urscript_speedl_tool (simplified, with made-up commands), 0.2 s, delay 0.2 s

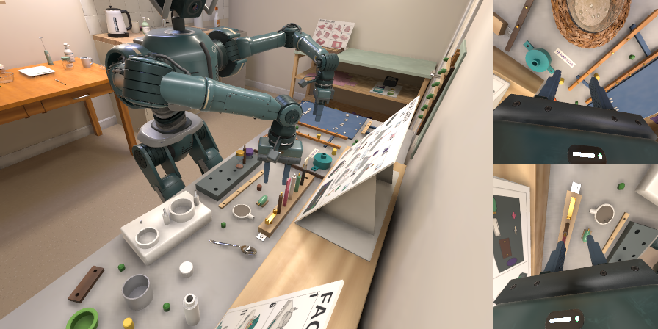R 99 453 559, -1 100 1, -99 -1 10, 40. L 307 442 970, 0 100 -1, 8 1 100, 54. Base. Camera 605, 2 59 81, 100 -4 0

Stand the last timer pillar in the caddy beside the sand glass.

right: speedl(in_tool([0.004, 0.000, 0.022, 0.00, 0.00, 0.00]), a=5)
right: rq_move(161)
left: speedl(in_tool([0.000, 0.000, 0.000, 0.00, 0.00, 0.00]), a=5)
left: rq_move(130)
set_base([0.000, 0.000, 0.00])
